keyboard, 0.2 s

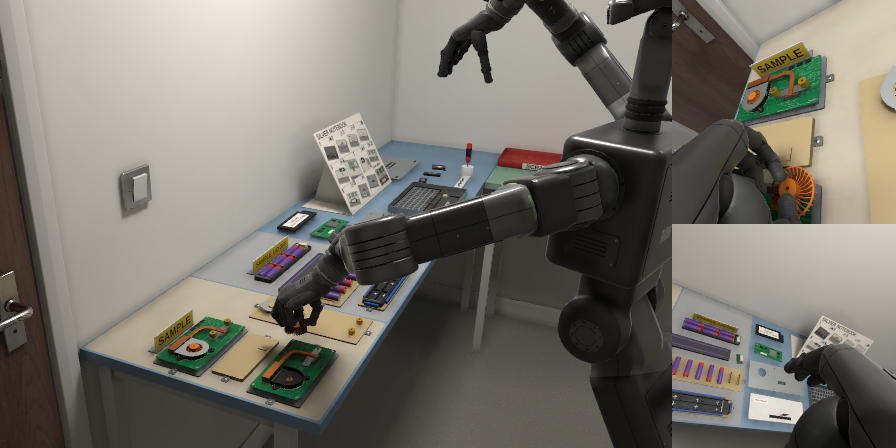R 284 174 1333, 0 100 0, -70 0 71, 96, tips 15 -12 123, 21 106 124, 4 106 125, -13 107 122, -28 104 102. L -69 677 1097, -3 100 1, 99 3 12, 5, tips 18 -32 107, 18 -60 108, 6 -45 65, -10 -42 58, -22 -41 52. Base. Camera 725, 1 37 93, 100 -3 0

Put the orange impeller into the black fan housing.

L> a1 s44 q8 x5
